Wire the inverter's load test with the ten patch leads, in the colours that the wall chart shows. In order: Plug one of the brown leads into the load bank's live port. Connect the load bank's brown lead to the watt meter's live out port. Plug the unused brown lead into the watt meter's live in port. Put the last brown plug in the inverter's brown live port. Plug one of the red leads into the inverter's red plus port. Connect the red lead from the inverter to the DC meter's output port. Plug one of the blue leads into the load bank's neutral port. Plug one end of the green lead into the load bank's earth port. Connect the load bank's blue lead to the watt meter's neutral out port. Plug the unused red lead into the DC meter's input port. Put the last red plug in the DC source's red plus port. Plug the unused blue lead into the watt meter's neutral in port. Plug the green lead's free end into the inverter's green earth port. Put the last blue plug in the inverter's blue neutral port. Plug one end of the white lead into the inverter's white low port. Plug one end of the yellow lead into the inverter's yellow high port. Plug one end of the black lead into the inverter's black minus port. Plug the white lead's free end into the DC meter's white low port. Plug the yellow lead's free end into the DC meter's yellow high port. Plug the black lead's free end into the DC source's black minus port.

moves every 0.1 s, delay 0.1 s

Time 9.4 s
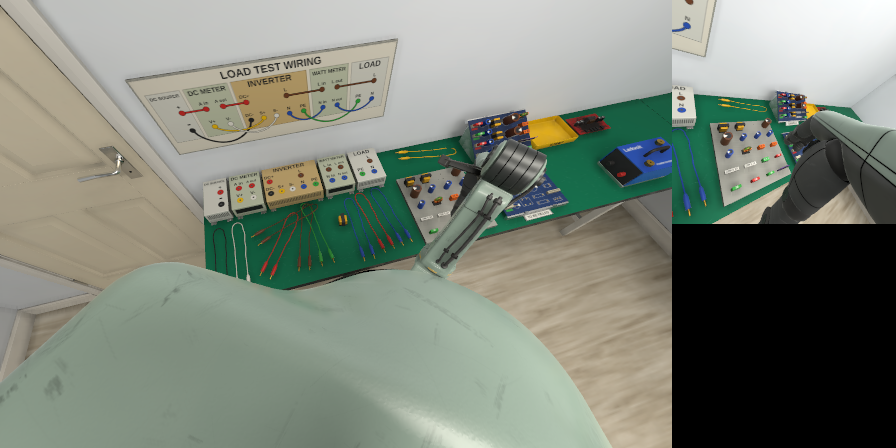C562 R585640348500600500557500582115t519487648i527625649m505626650r484626645e539653282 E535561

hold
Rm500498500
Ri497500500m500477498r500488501
Ri495500500m501448482r500451492
Ri493500499m502437455r502430465
Rm502455450r503442438
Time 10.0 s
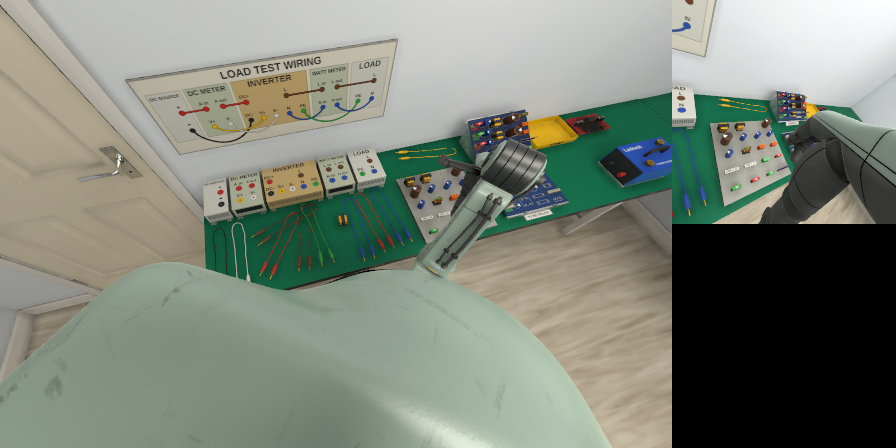C562 R585640348500600500557500582091t519487648i522623649m506571629r483574634e539653282 E535561

Rm502482466r503474446
hold
Rm500499493
Ri500501500m500499494
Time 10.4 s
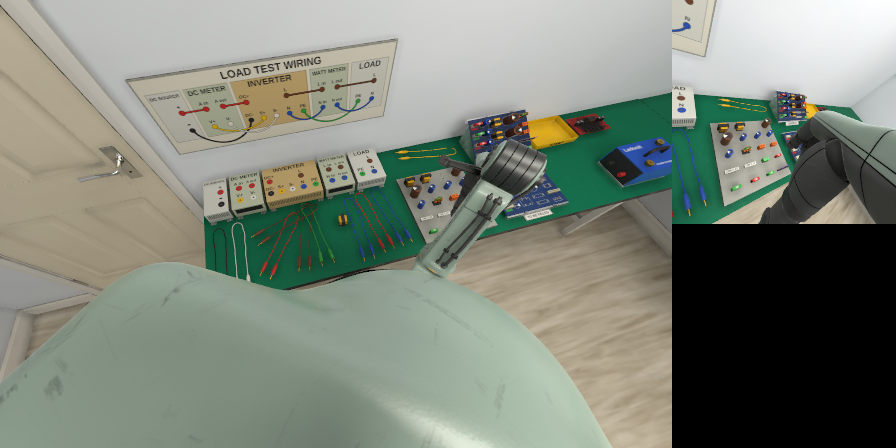C562 R585640348500600500557500582080t520487647i520621650m508553594r486548581e539653282 E535561

R499501499500499499500t500503501i500497500
R498503497501497497500t500507501i500493500
R496507494499494496500t500510501i500491500
R494511491497491496500t500511500i500491500
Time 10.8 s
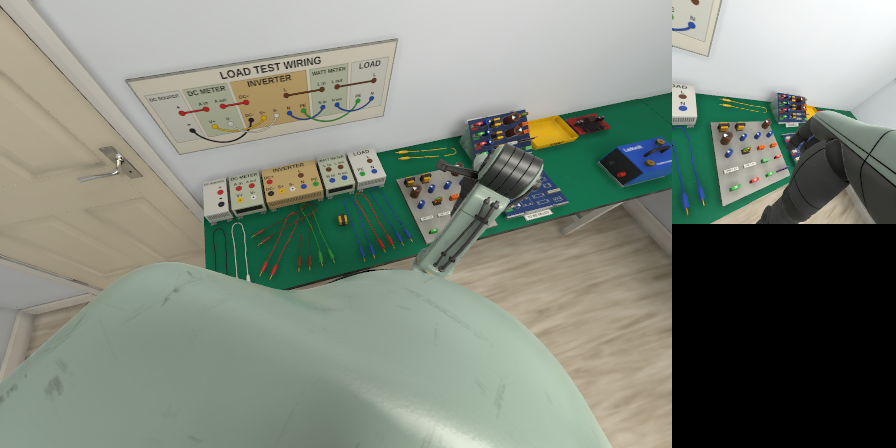C562 R583643346505600499551498586066t520496649i520612650m508552589r486548580e538654280 E535561

R492514488495488495500t500510500i500490500
R491516486493485494500t500510500i500490498
R490518486492484495500t500510500i500490492
R490518486493485495500t500510495i501490486
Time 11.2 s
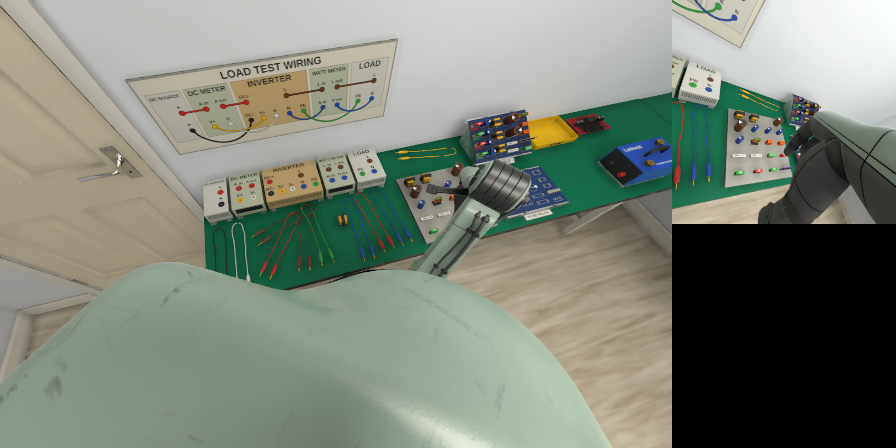C562 R580649341513599492533503594049t520507649i520599647m508552589r486548580e533658274 E535561

R490518486493485495500t501511488i502491484
R490518485493484495500t501509484i502491489
R490517485493484495500t501507486i501491495
R490517486493484496500t501507491i501490499
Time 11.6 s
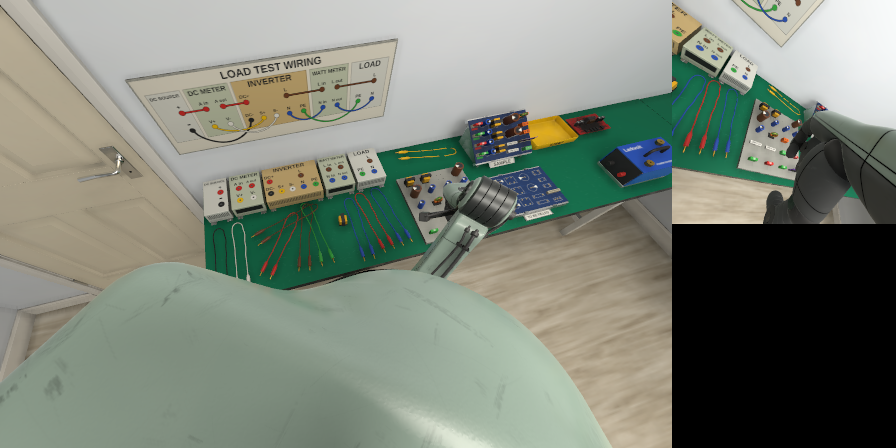C562 R576658333525596486507513599027t521522631i522585631m508552589r486548580e527661267 E535561

R490518486493484497500t501509496i501495500
R490518485494484497500t501510499i501495500
R490518485494484496500
R490518485494484496500t500502500i500497500
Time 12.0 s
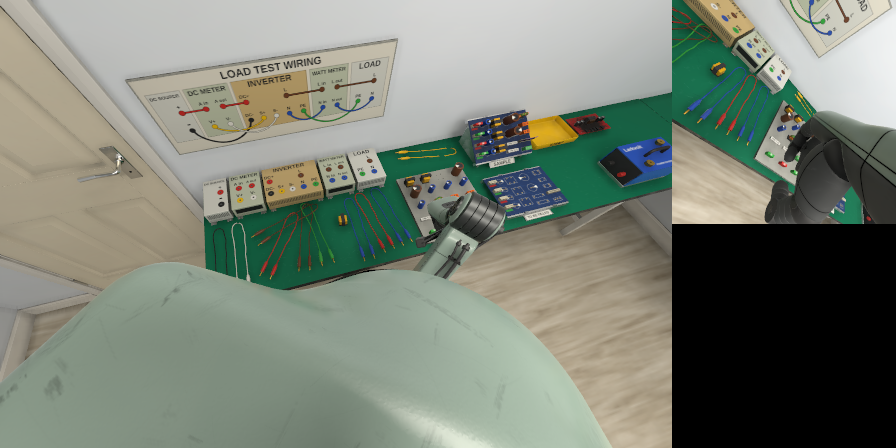C562 R572665327534593484486522597014t522532629i523579631m508552589r486548580e522663261 E535561

R489518485495484497500t500501500
R490518485495483497500t500502500
R491516487495485497500t500499499
R492514488496487497500t500503498i501496498m500500499r500501498
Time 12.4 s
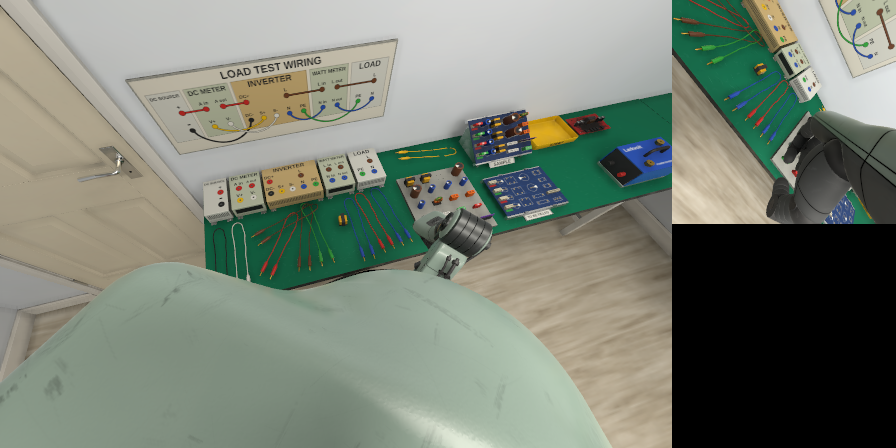C562 R568673321542590487464530588012t522533629i523578631m508552589r486548580e516665253 E535561

R493512490498489498500t500501500i500500499m500501500r500500499
R495509493499492499500t500502499i500498499
R498505496499496499500t500501501i500502501m500500501
Ri500501501
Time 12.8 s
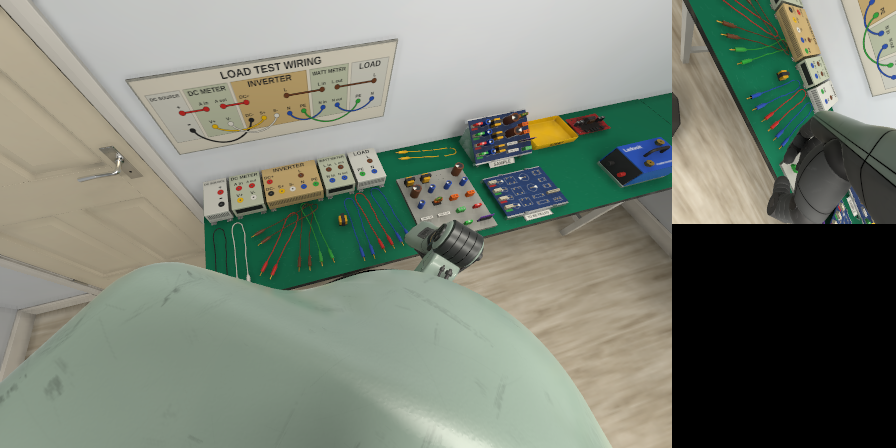C562 R566677318546588490454533582010t522535628i524576630m508553589r486548579e512665249 E535561

R500500500
hold
hold
B503500496
B511500486
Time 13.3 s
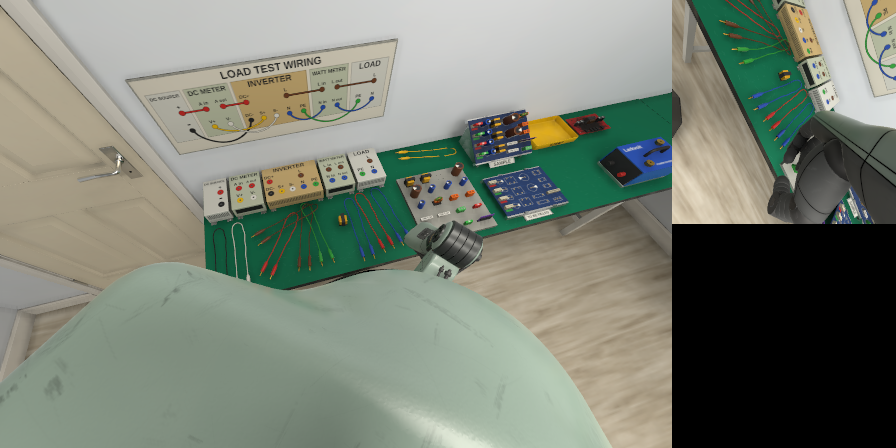C562 R566677318546588490454534582010t522535629i524577631m508552590r486548579e513665249 E535561

B521499473
B531499461
R503502502 B538498453
B542498447
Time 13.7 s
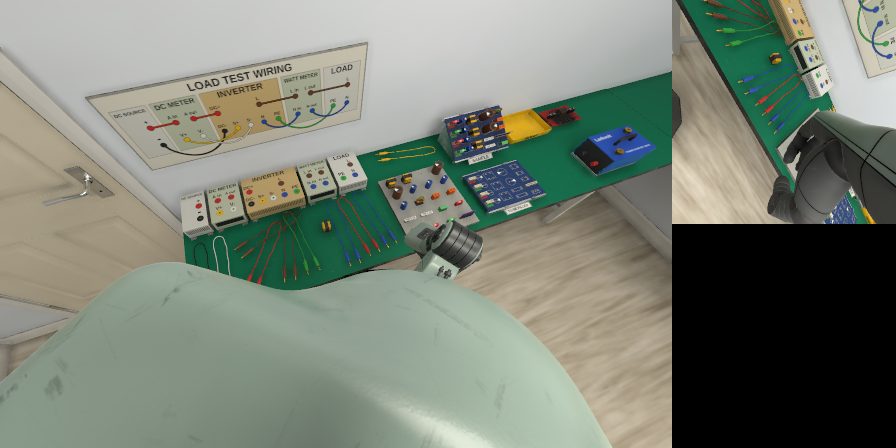C562 R566677317546588490454534582010t522535629i524577631m508552590r486548579e512665249 E535561

R501500499 B544498445
B543498446
B539498450
B533498458
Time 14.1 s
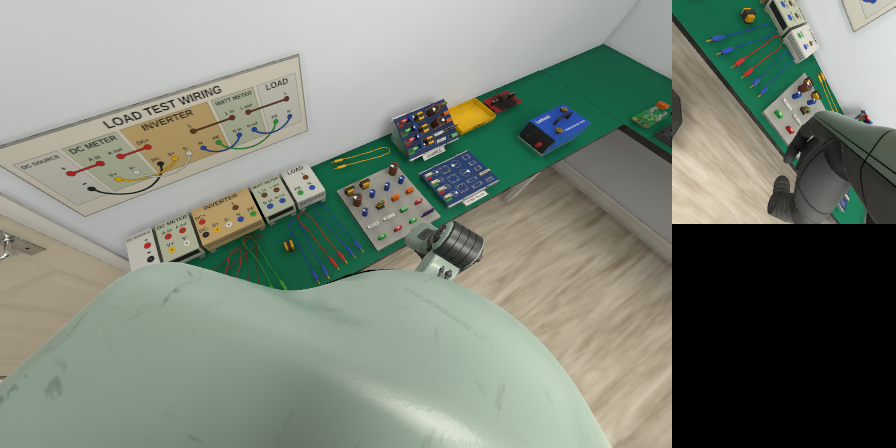C562 R566677317546588490454534582010t522535629i524577631m508552590r486548579e510665247 E535561

B525499469
B515499483
R497499499
B500500504
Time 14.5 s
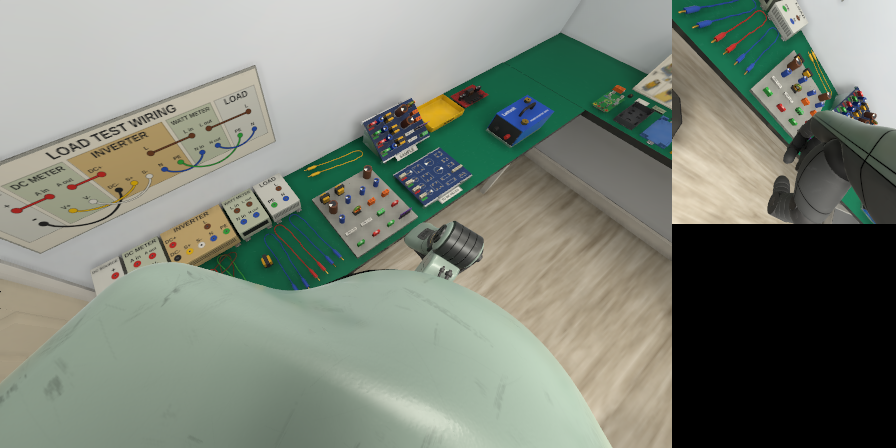C562 R566677317546588490454534582010t522535629i524577631m508552590r486548579e512665248 E535561

B499500512
B500500519
R501500501 B500500526
B500500533
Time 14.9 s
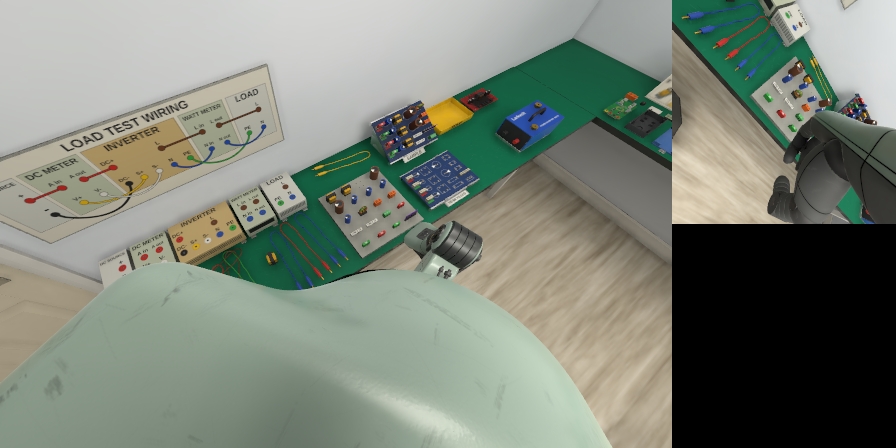C562 R566677317546588490454534582010t522535629i524577631m508552590r486548579e512665249 E535561

B500500539
B500500545
R499500500 B500500550
B500500554
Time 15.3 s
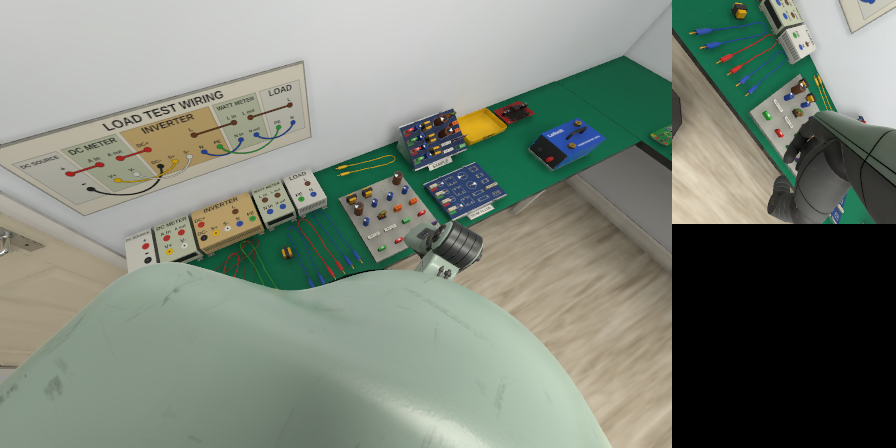C562 R566677318546588490454534582010t522535629i524577631m508552590r486548579e513665249 E535561

R500500501 B500500558
R500500501500499500500 B500500561
R499500500 B500500564
B500500565
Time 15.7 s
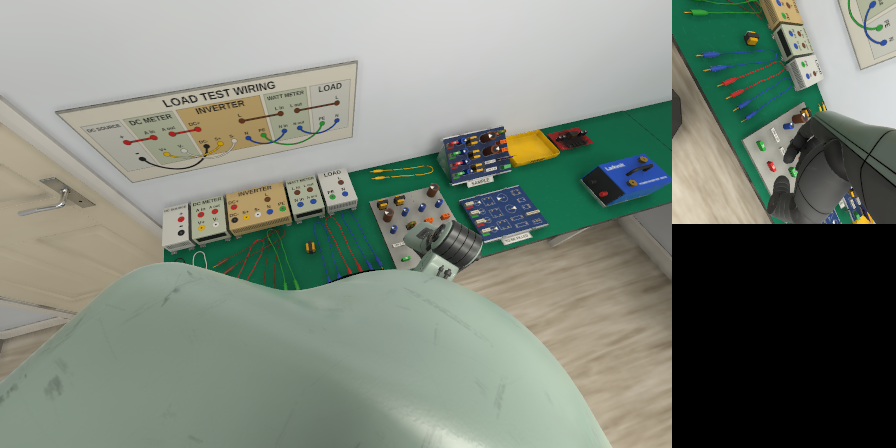C562 R566677318546588490453534582010t522535629i524577631m508552590r486548579e512665249 E535561

B500500566
B500500566
B500500565
B500500564
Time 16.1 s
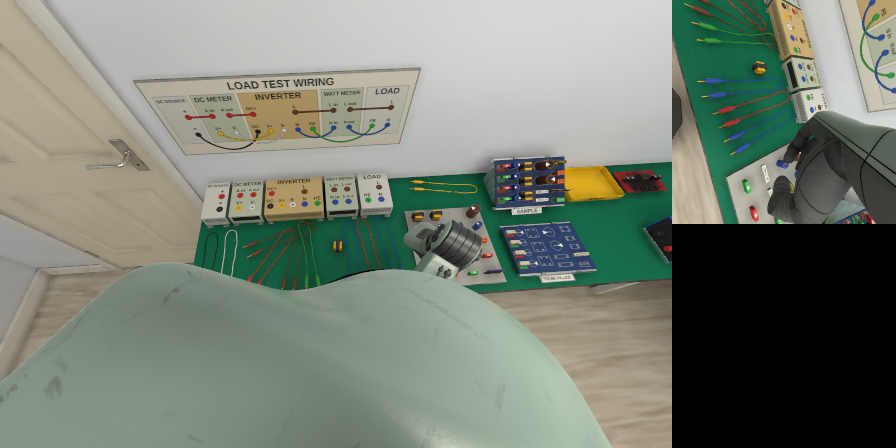C562 R566677318546588490453534582010t522535629i524577631m508552590r486548579e512665249 E535561

B500500561
B500500557
B500499554
B501499549
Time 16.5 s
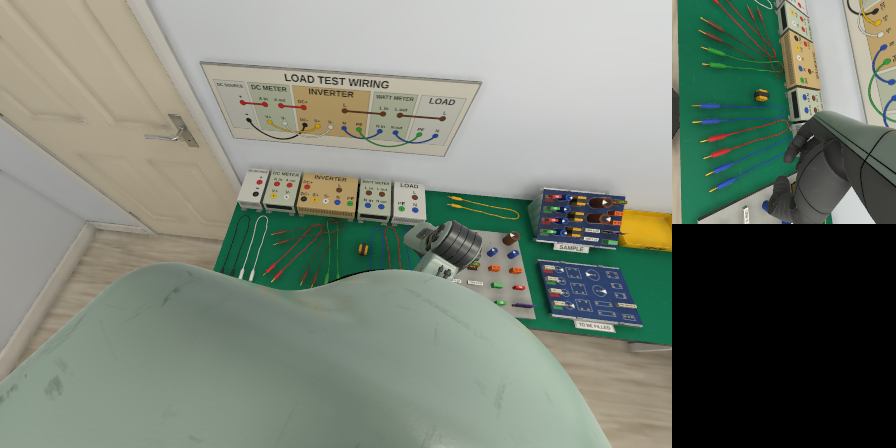C562 R566677318546588490453534582010t522535629i524577631m508552590r486548579e513665249 E535561

B501499543
R501500500 B500499538
B500499532
B500499525
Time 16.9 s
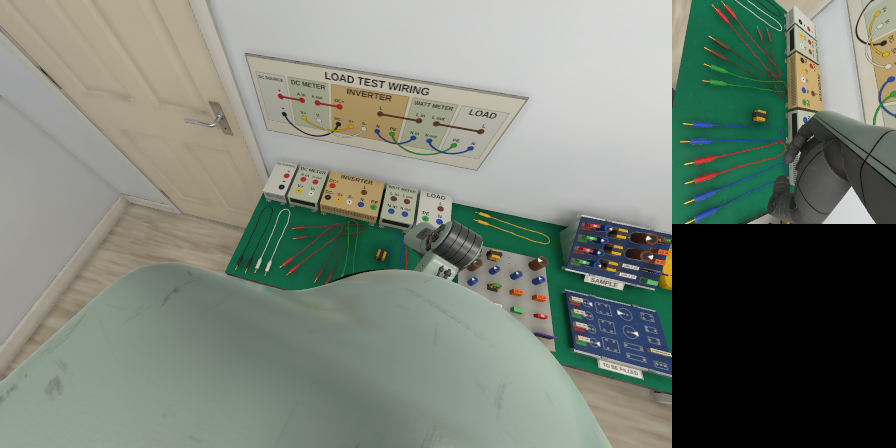C562 R566677318546588490453534582010t522535629i524577631m508552590r486548579e512665249 E535561

B500499518
R501500499 B500499510
hold
hold
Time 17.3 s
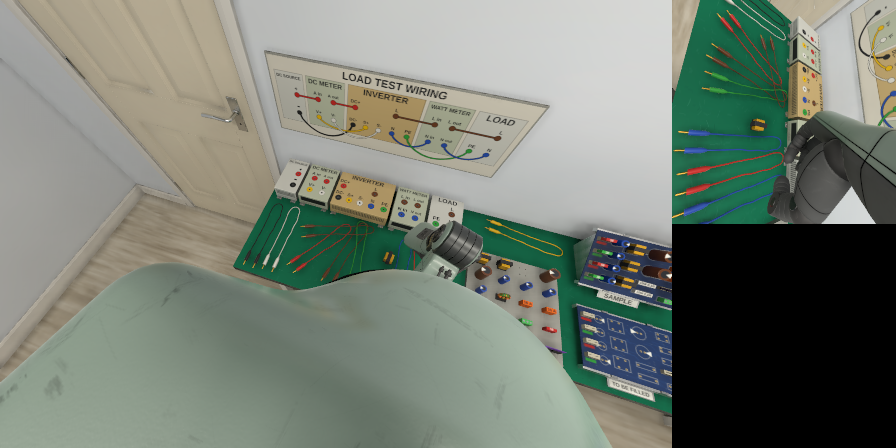C562 R566677317546588490453534582010t522535629i524577631m508552590r486548579e512665249 E535561

B500500500
E490500
E467500
E441500
E427500
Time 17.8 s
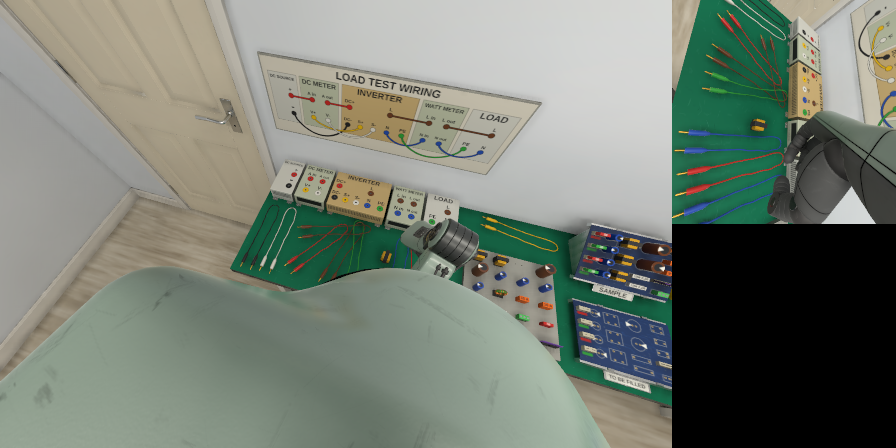C562 R559677322547588494447534578010t522535629i524577631m508552590r486548579e511665250 E530561

E436500
hold
hold
hold
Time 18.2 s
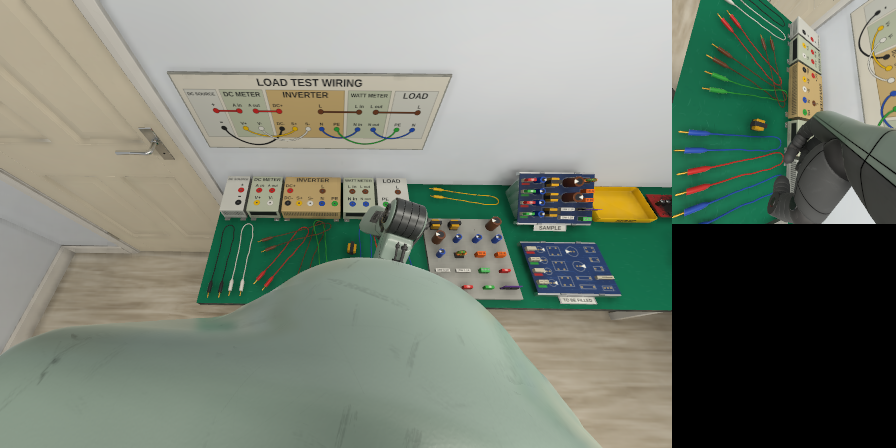C562 R535677334547588506429534562010t522535629i524577631m508552590r486548579e507665252 E515561

hold
hold
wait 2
R491502500
R482503501
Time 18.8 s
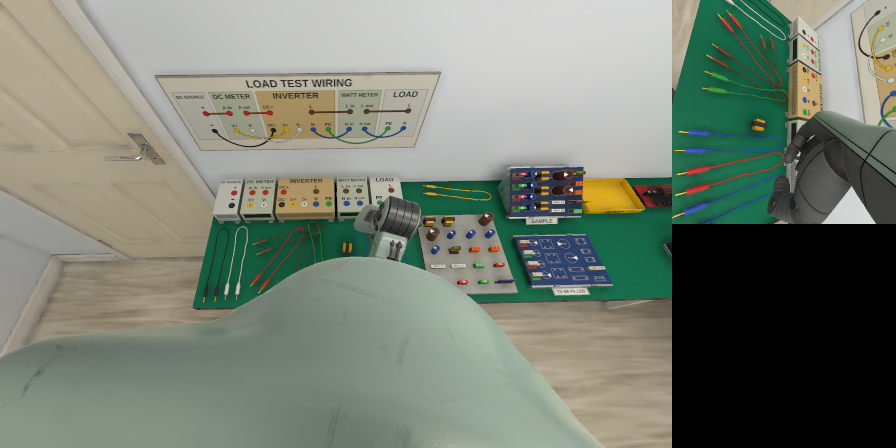C562 R534677334547588506429534562010t522535629i524577631m508552590r486548579e506665251 E515561

R473505501
R465507501
R458508502497501502500
R454509502494502504500
